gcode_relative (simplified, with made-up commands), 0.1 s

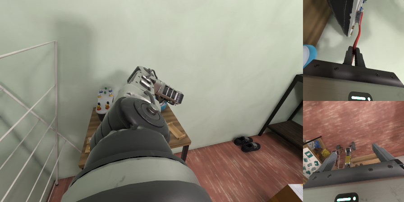R 379 -271 262, 0 0 -100, 0 -100 0, 110. L 165 795 185, -65 76 -8, -15 -3 99, 9. Base. Head 80 32. Camera 57 88 547, 15 83 -53, 98 -18 0

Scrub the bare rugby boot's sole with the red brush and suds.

T2 G91 G1 X-17.7 Y-4.0 Z-0.2 A0.0 B0.0 C0.0 S0.0
